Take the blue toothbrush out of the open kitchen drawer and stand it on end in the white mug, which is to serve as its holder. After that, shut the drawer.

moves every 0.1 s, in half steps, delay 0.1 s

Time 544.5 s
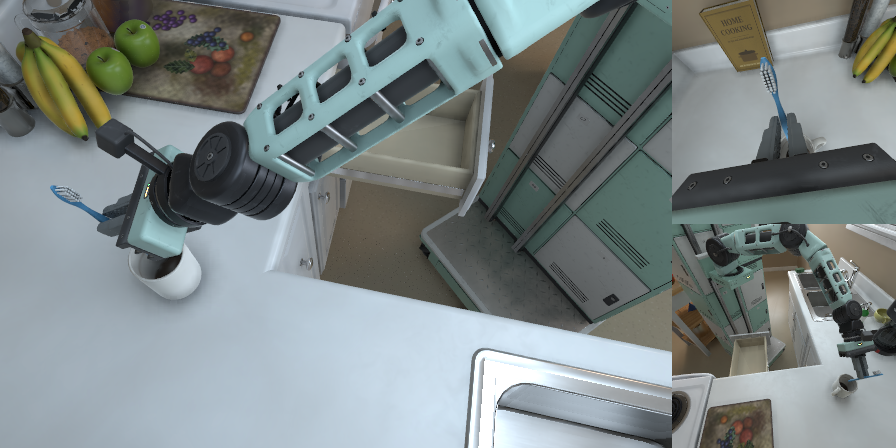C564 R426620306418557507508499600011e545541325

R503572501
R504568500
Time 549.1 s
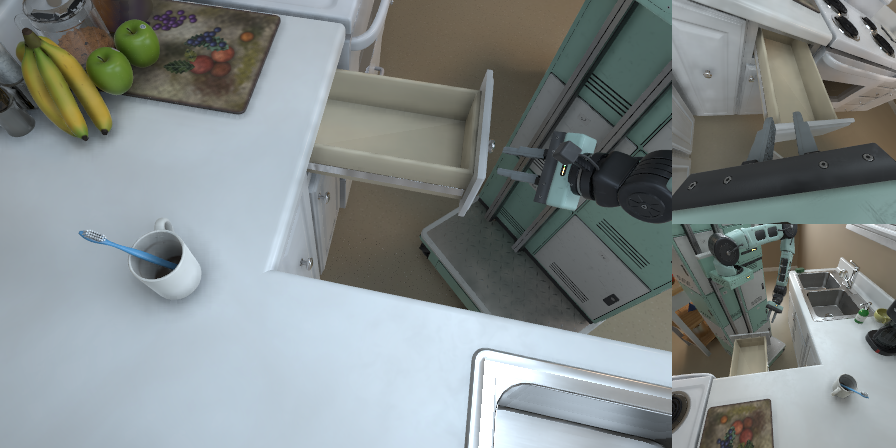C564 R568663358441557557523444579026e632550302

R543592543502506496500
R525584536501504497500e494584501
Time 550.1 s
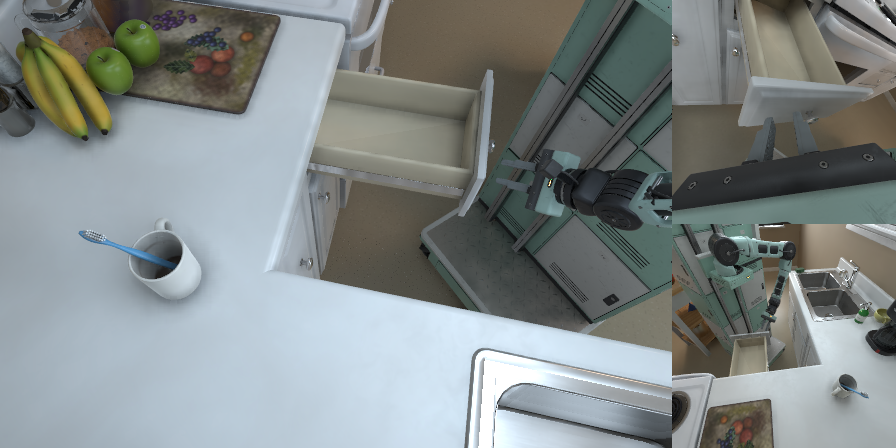C564 R576687369444557560524442578026e631577303

hold
R500500500
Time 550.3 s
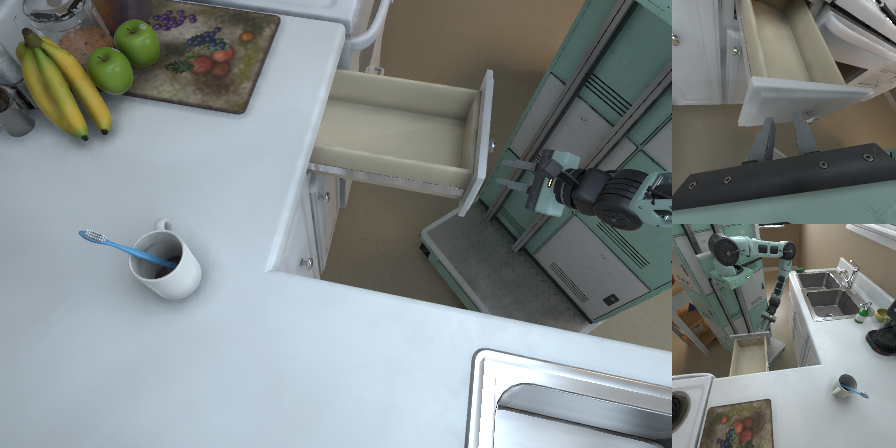C564 R576687369444557560524442578026e631577303

R499500498
hold
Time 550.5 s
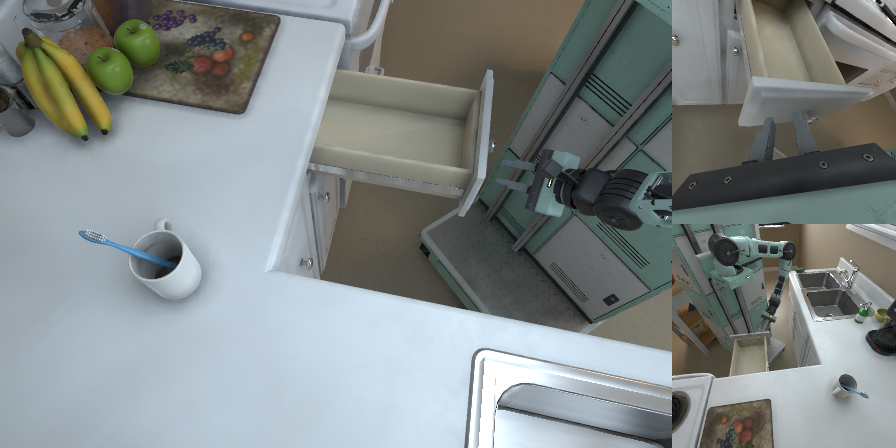C564 R576687369444557560524442578026e631577303

hold
hold
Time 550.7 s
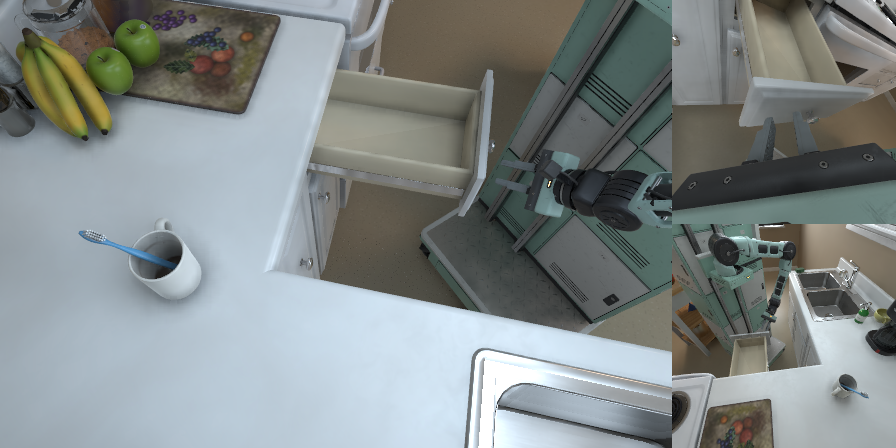C564 R576687368444557560524442578026e631577303

R487498505
R473498509
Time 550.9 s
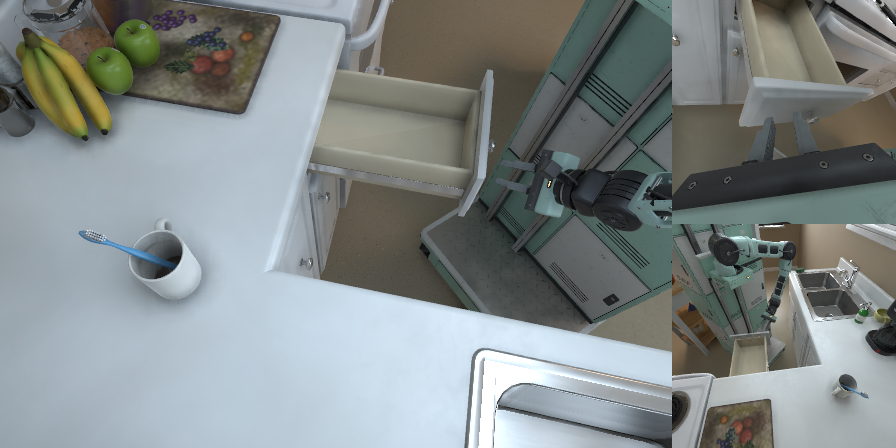C564 R575687368444557560524442578026e631577303

R465498511
R459498512
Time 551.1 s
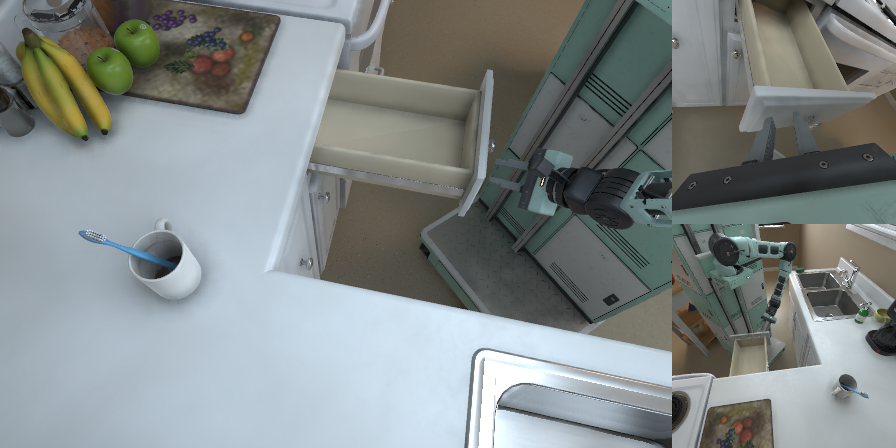C564 R572687369444557560524442578026e630578303

R443498516499500498500e477518499
R421498519e468526500
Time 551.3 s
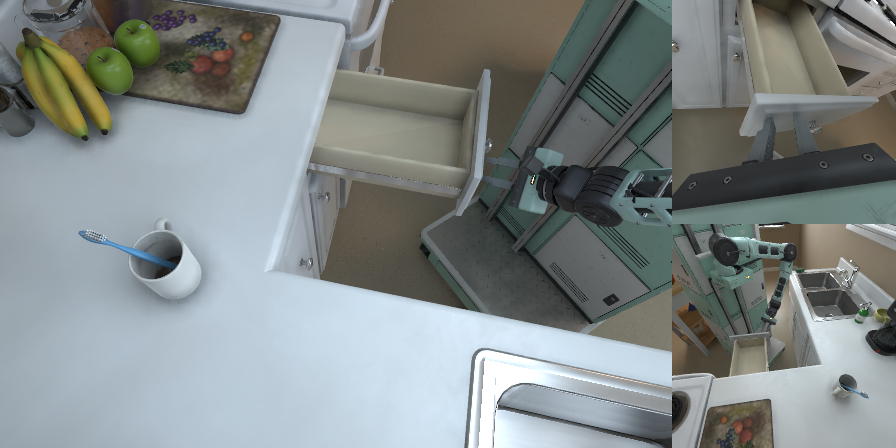C564 R567687370444558560524442578026e628579302

R405498524e454534501
R399498525501500502500e448538502
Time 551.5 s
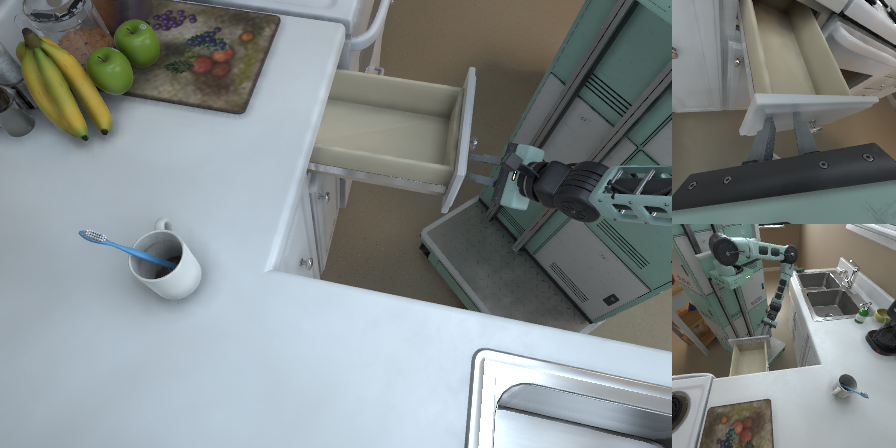C564 R558687372445558560524442578026e624582302

R397498524e446540506
R397498524e442538508
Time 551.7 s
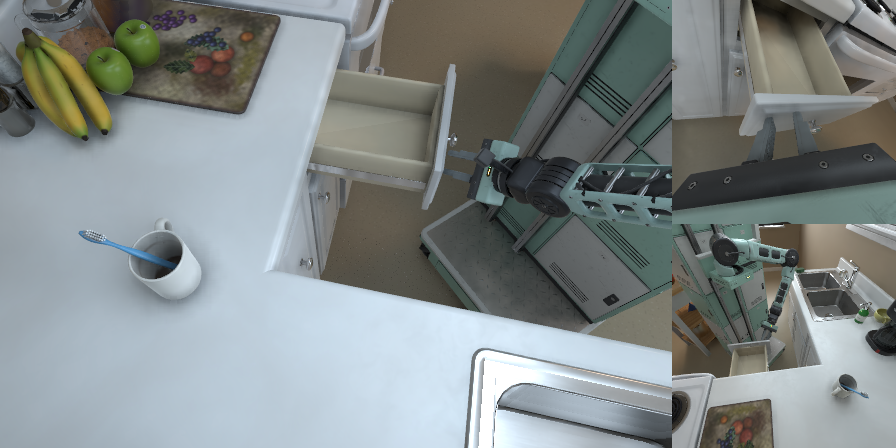C564 R550687374445558560524442578026e619585302

R397498524e436534509
R398498523e433532511
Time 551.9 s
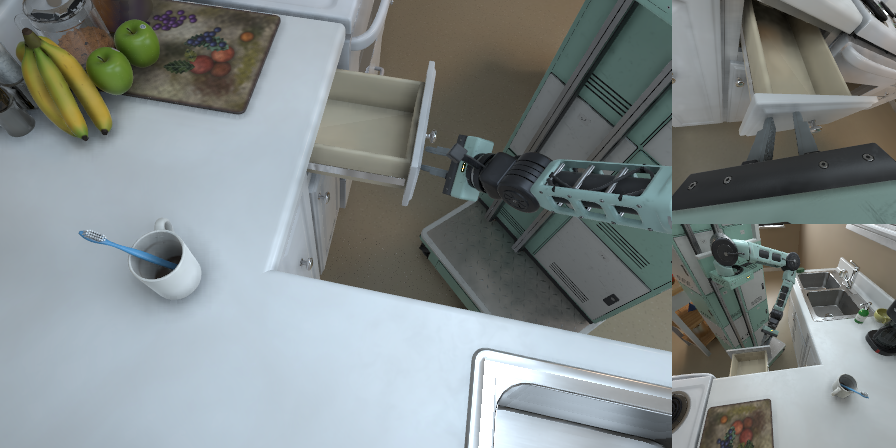C564 R537687377445558560524442578026e612589303

R397498524e427528514
R397498524e422524517
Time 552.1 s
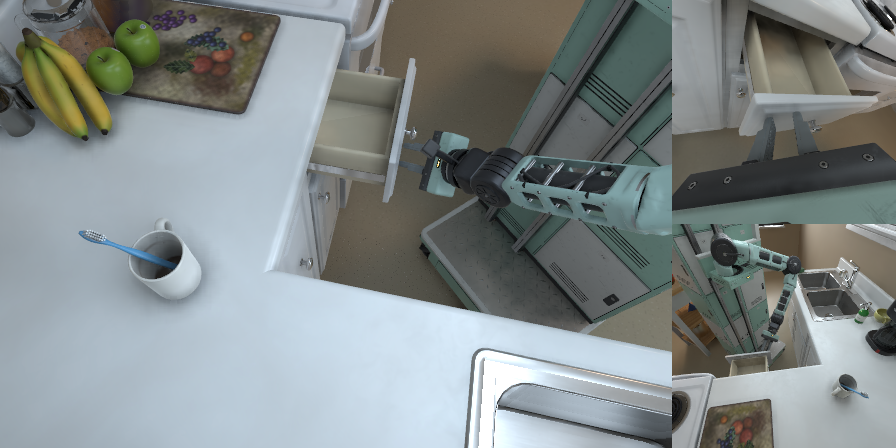C564 R526687380445558560524442578026e605592304

R398498523e417518520
R400500522e413512522
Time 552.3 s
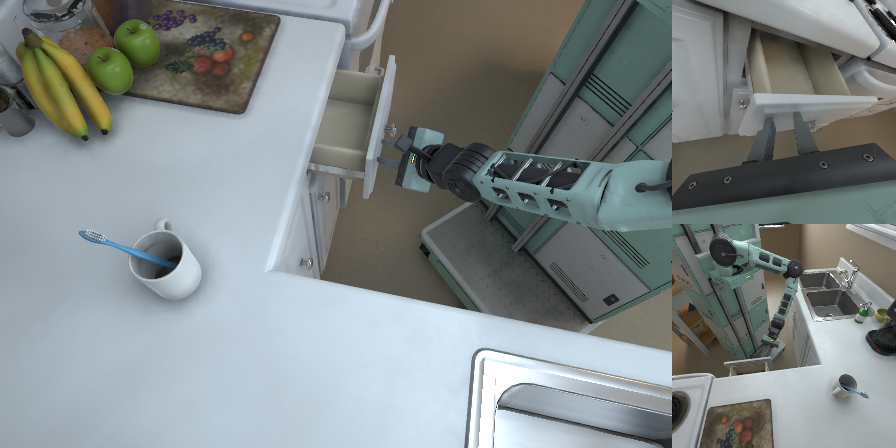C564 R515687382445558560524442578026e596594305

R406500521e415508525
R412498520e421502527
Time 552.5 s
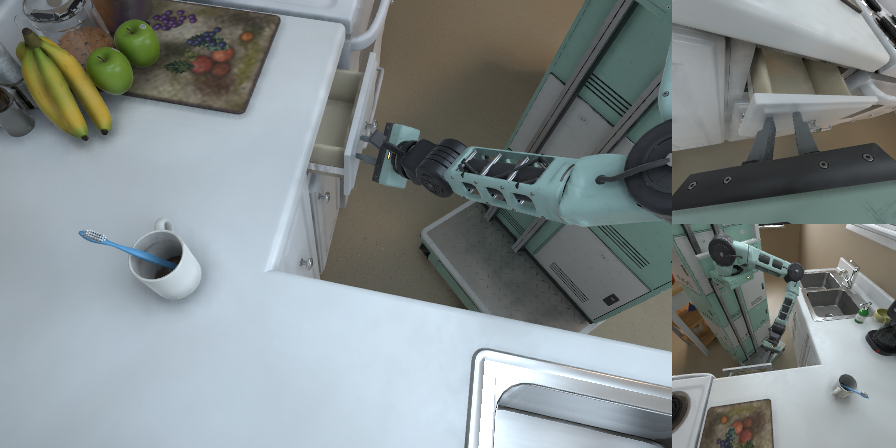C564 R504687384445558560524442578026e586595307

R428498515e433498524
R442498512e446496522
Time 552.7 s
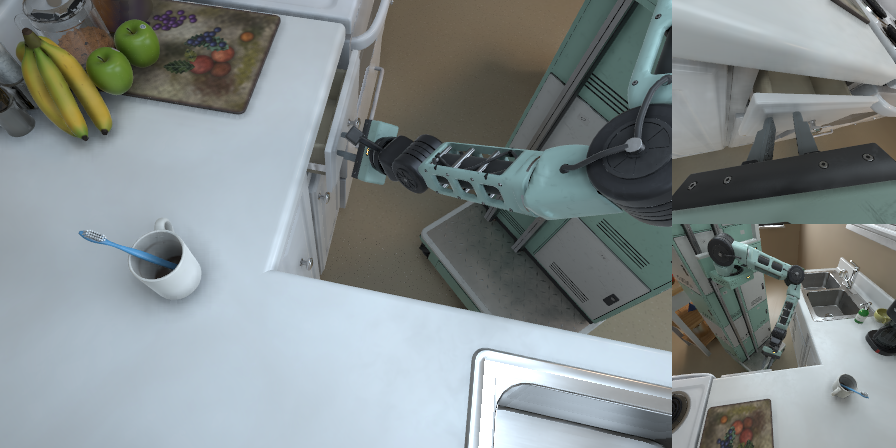C564 R495687386445558560524442578026e577595310

R459498509e459496517
R472498507e472496511
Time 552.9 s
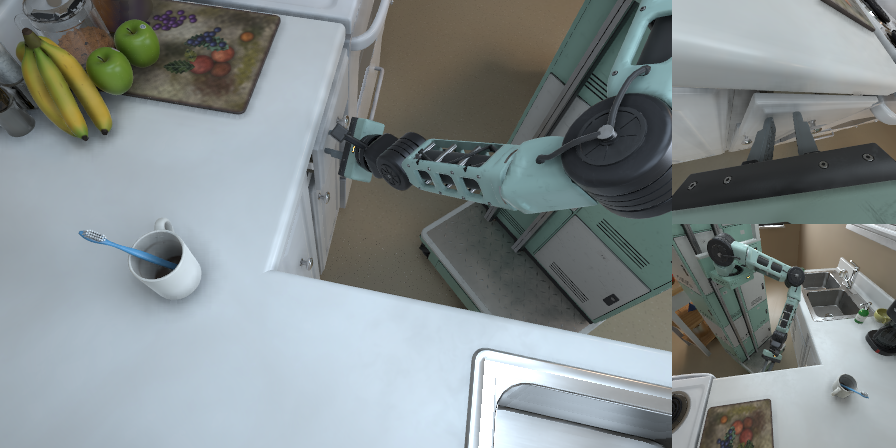C564 R489687387445558560524442578026e571594313

R483498503e486502508
R488498502
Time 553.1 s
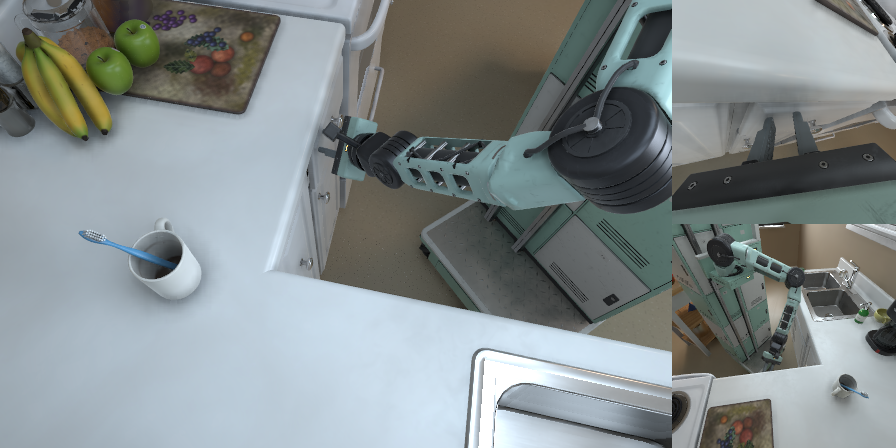C564 R487687388445558560524442578026e567594314

R494498501
R496498500
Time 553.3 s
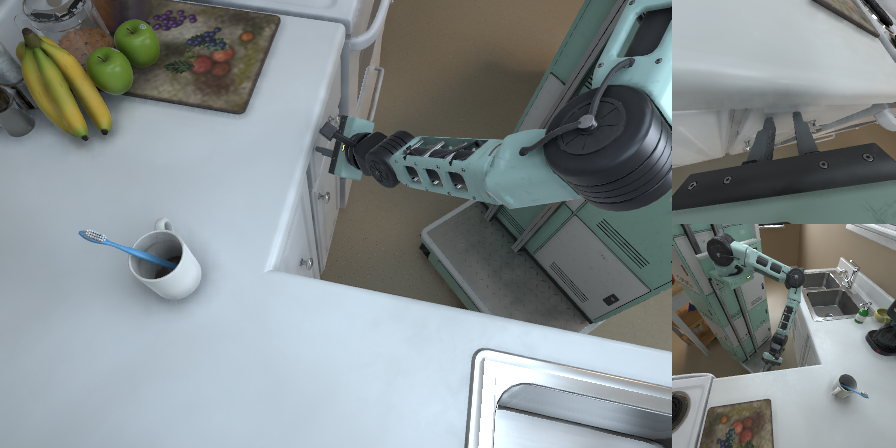C564 R486687388444558560524442578026e566594315

R496498500
R496498500
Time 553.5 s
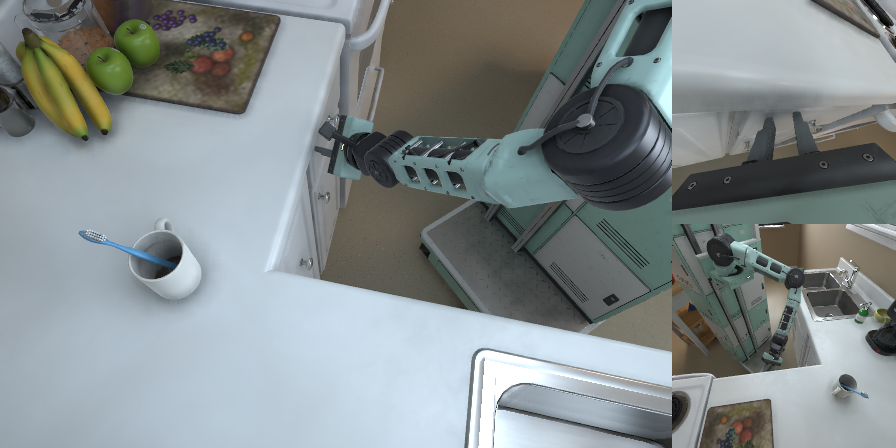C564 R485687388444558560524442578026e566594315

R497498502
hold
